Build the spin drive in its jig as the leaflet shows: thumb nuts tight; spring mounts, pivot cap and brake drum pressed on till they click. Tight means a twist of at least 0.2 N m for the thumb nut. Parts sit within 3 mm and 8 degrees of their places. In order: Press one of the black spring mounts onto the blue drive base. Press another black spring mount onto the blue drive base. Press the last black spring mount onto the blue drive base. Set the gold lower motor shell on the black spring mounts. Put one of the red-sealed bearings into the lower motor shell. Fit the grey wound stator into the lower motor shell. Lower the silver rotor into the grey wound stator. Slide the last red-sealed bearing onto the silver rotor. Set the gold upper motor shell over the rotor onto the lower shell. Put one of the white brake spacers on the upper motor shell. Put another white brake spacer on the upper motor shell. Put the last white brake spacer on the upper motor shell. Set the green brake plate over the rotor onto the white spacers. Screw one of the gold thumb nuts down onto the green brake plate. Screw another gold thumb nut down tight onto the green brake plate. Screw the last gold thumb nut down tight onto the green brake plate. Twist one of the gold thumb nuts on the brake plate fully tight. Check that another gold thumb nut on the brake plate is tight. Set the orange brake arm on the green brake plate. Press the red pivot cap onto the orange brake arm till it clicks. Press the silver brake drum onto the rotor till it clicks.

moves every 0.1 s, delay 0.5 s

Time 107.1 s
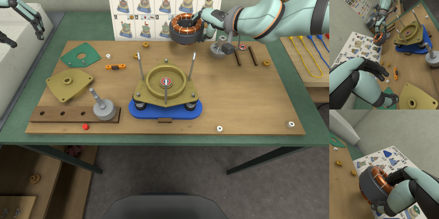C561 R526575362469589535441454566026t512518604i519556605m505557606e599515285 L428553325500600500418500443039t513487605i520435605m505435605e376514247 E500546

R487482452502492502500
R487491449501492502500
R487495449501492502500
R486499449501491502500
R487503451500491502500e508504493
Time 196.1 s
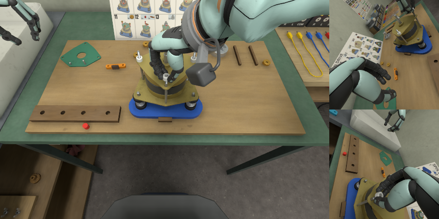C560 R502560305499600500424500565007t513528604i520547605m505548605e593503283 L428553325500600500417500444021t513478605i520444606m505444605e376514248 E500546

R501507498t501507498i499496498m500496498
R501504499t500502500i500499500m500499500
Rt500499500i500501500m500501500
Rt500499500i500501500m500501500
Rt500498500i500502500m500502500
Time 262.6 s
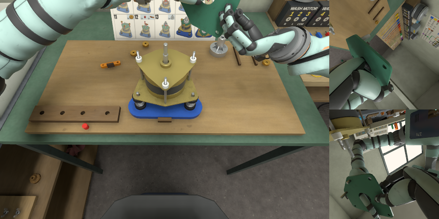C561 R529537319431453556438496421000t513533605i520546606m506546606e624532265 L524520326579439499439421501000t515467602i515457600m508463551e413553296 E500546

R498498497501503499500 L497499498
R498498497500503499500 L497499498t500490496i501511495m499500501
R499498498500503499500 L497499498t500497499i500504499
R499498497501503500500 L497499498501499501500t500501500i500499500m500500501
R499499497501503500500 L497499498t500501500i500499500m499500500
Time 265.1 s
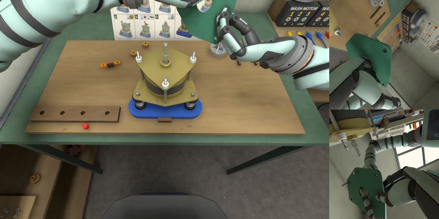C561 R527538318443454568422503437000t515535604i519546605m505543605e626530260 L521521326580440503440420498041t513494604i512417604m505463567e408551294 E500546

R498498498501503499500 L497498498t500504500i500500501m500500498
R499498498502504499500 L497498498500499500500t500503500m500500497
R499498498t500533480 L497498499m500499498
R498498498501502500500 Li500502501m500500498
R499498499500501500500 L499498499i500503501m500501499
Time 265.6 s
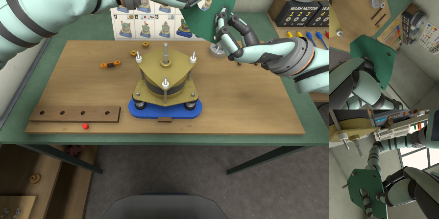C561 R527538317445455571419506441000t514535604i519546605m505543605e627530259 L520522326581441505441419497049t513500605i511415604m505463566e407550294 E500546

hold
Li501503501
R499499498 Lt500502500i501501500
R499499498502502498500 L498498498499499501500
R499498498504504496500e499496500 L496498498t500502500i501500500
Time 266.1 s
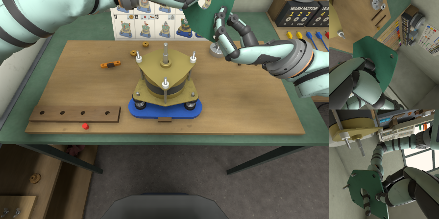C560 R526537317448454572417508445000t514535604i519546605m505543605e627530259 L519522326581441506441419497053t513504604i512414605m505462563e406549293 E500546

R498498497504504495500 L496498497500499501500t500501500i500499500
R498498497504504495500 L496498497499499502500t500501500i500499500
R498499498504504495500 L496500498t500501500
R498498499504504495500 L496499499499499501500t500501500i501500500
R499499499504504496500 L496499499499499501500t500501500
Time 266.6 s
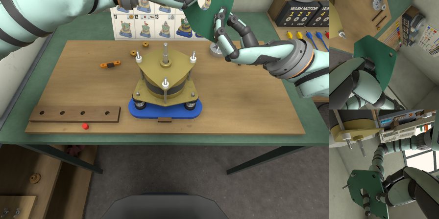C560 R526538317449454573416511447000t514535604i519545605m505543605e627530258 L519522326581442507442419497054t513506604i513415605m505463563e405549293 E500546

R499498498504503496500 L496499498499499502500t500501500
R499498497504503496500 L495499498
R499498497504503496500t499533480 L495499499500499501500t500501500i499499499
R498499498503503496500 L496500499500499501500
R498499499503503496500 L497500499499499501500
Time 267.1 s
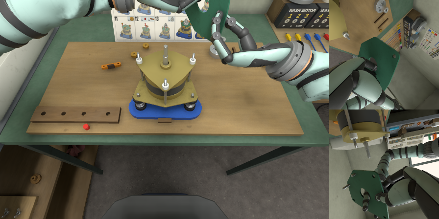C560 R526539317450454573414523455000t514535604i519545605m505543605e627529258 L517523327582444510444418498057t512507604i513412604m505463563e403547292 E500546

R499498499502502497500 L498499499i500498499
hold
L499498498i500497499
L499498498
Li500497499
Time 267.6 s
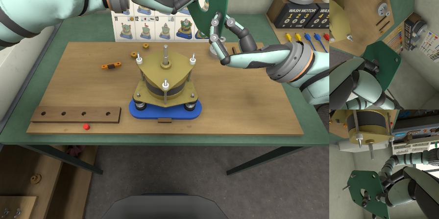C560 R525539317450453573414532461000t513535604i519545605m505543605e628529257 L515524327583446512445416498058t512508604i513413604m505463563e401545291 E500546

Li500498499
hold
R499498498 Li500501500
hold
Li500499500
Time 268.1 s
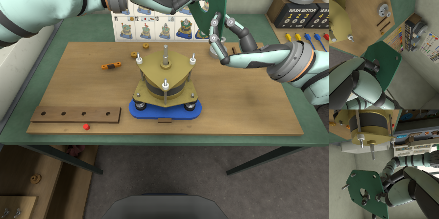C560 R525539317450453573414534463000t513535604i519545605m505543605e628528257 L514524327583446512446416498059t512508604i513411604m505463563e401545291 E500546

L499498498
Li500497499
R499498499501501499500 L498499498
R499498499503503497500 L495501498500500501500
R499498499504503495500 L492503498i500501500
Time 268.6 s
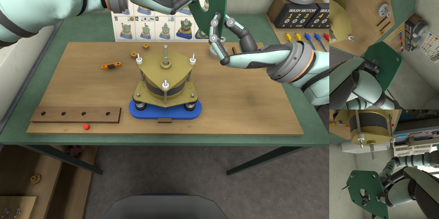C560 R525539317450453573414534463000t513535604i519545605m505543605e628528257 L514524327583446512446416498058t512508604i513413604m505463563e401545291 E500546

R499497499503501496500 L491504497500500501500i500502501
L491503495t500498501
L491502494i500504502
R500498499500499500500 L491502494500501500500t500496501i500507502
R500498499500498500500t499533480i496483491m498483488 L491502494t500488502i500514503m500500498
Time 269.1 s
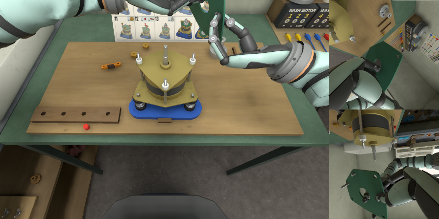C560 R525539317450453573414538466000t513535604i519545605m505543605e628528256 L513525327584447512447416498059t512508604i513410603m505463563e400545290 E500546

L491504495502501503500t500496500i500505500m500500499
L493509499506501509500t500498499i500503499m500501500
R500498499500500500500i496486493 L494512502514501513500t500501499i500500499m500500501
L493511501523503515500t500498499i500503499
R500498499501500499500 L490510500529505517500t500497500i500504500
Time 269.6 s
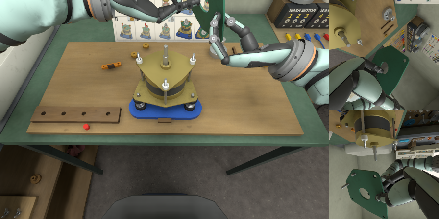C560 R525539317448454572415541466000t513535604i519545605m505543605e628528256 L508527325584448512447415499053t513505605i513416605m505463563e396547287 E500546

R500497499503499497500i499483491m498482487 L487510501531507518500t500487500i500514500m500500498
R500497499506498494500 L484510502532509518500t500498500i500502500m501500500
R500497500508497491500 L482510502532510518500i500497500m500500501
R500497500509496489500i497485493m498481487 L479510502532511518500m500500501
R499497500510496489500i497487494 L475510502531513519500
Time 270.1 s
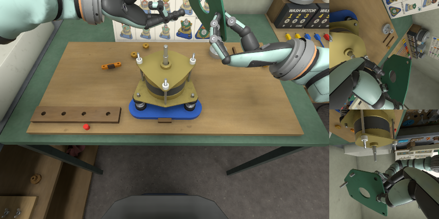C560 R526539317448454572416541465000t511535604i516544604m505544605e628528256 L504534325594465497465409476043t513499604i513424605m505463562e393546285 E500546

R498498500511496488500 L472509502530514519500
R497498500511496487500 L470508502529515519500
R495498500511496487500 L466508502529516519500
R494499500511496488500 L463507502528517520500
R493500499511496487500 L460505501527519520500
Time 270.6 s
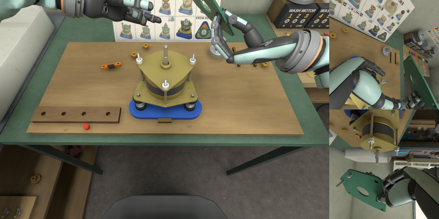C560 R526538317437454563425558467000t511534604i520543604m505544605e628525254 L494542326595510470485431429039t513496605i513425605m505463563e390545282 E500546

R493500499511496487500t503534480i497487493 L458504500526520520500
R493500499511496487500 L455504500524521520500
R492501499511496487500 L453503499523523520500
R492502499511496488500 L452502497523524520500
R492502499511496488500 L451502495522524520500
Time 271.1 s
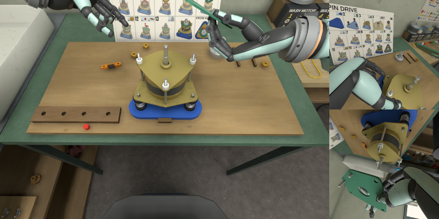C560 R523539317422460548444579476000t511534604i519543604m505544605e626520256 L475549327571561464477472407040t513497604i513425605m505463562e385543277 E500546

R492502498511496487500 L453501494519524518500
R492503498511496487500 L457501494516523516500
R493504499510496488500 L466501494513519513500
R494504499510496488500 L476500495509514510500
R495504499511496488500 L487499497505509506500
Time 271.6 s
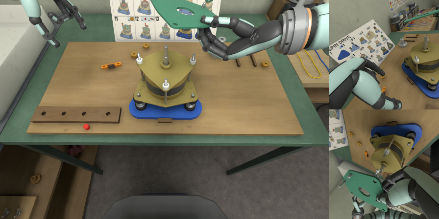C560 R519541317410472535467594490000t511534604i520543604m505544605e622512259 L448552328528594479443499418040t513497604i513424605m505463562e379542268 E500546

R496505500510497488500 L495499498
R497507499507498491500
R498509498504499496500t504534479i496488494
R499508498
hold
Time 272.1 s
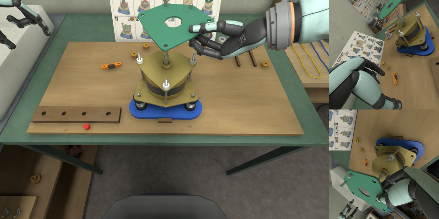C560 R515545317403489523491599508000t511534604i520543604m505544605e615502261 L428554326501600500418500443040t513497604i513424605m505463562e374541259 E500546

hold
hold
hold
hold
hold
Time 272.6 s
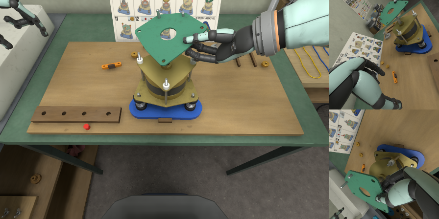C560 R513550317402498519501599517000t512534604i521543604m505544605e609497263 L427554326500600500417500444040t513497604i513424605m505463562e373541258 E500546

R502498499 L501499499
hold
L501498499
L501498499
hold
R500499499500499501500
R500500499498498503500t504534479i496487493m498480486
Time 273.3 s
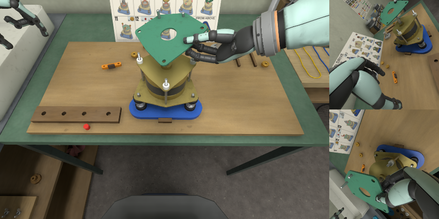C560 R513550317402498520501599517000t512534604i521543604m505544605e609497263 L427554326500600500417500444040t513497604i513424605m505463562e373541258 E500546

R501501499496497505500
R501502499495496506500
R501502499495495507500i500483492
R501502499495494508500t502533480i501481491
R501502499495494508500
